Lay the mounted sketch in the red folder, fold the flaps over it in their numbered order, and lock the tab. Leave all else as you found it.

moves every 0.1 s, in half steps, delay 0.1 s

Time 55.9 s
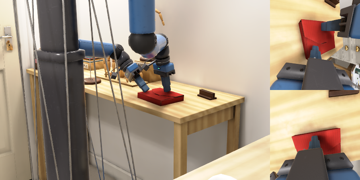C515 R536610666516598511557500418000e507541583 L512609666560573466518447417000e416541642

R504486499503500497500 L499492499
R507466496503500494500 L496470501
R510446488506500492500 L484446512
R512434475507500490540 L468432522500500500540
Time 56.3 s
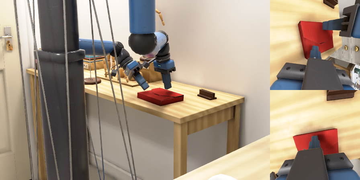C515 R537605666518597513558500418000e507542581 L512605667559573466519447417000e415541641

R515432467507500490540 L457432527500500500540
R517436465506500489540 L454438529501500499540
R515446469506500489540 L459452527500500500540
R512462478504500493540 L471464522500500500540
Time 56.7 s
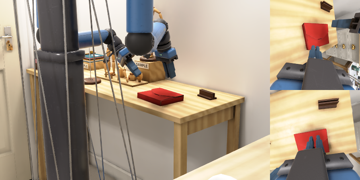C515 R540590658526595518558500418019e504541572 L502591673559573467519448417011e411541637

R509480489503500497534 L484480512500502500540
L496494504500502500528
hold
hold
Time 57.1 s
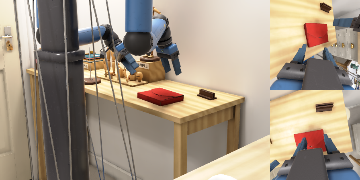C515 R541587656528594520558500418060e503540568 L499587675559573467518448417060e411541636

hold
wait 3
R499498501
hold
hold
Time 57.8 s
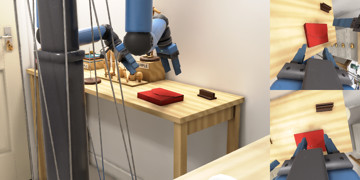C515 R541586656528594520558500418060e503540568 L500587675559573467518448417060e411541636

hold
hold
hold
hold
